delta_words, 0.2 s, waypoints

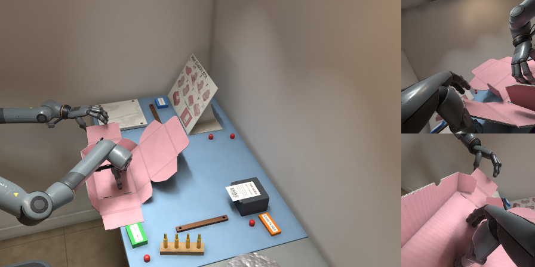R -289 1181 1243, 2 100 1, -26 0 97, 79, tips 16 -1 124, 28 94 124, 6 93 124, -17 96 121. L -408 1098 1481, 70 71 -6, -72 70 -3, 76, tips 17 1 123, 28 -92 125, 6 -92 125, -17 -92 121. Base. Camera 2059, 2 60 80, 100 -4 0

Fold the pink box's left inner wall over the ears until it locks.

R down 16 near 5 tipnear 1 tipleft 1 open 3t501498500i500501500m500501501r500500500 L right 11 up 26 near 14 tipnear 2 ccw 2 tipleft 1 open 7t500505500i501495500m500495500r499495500 B500500500
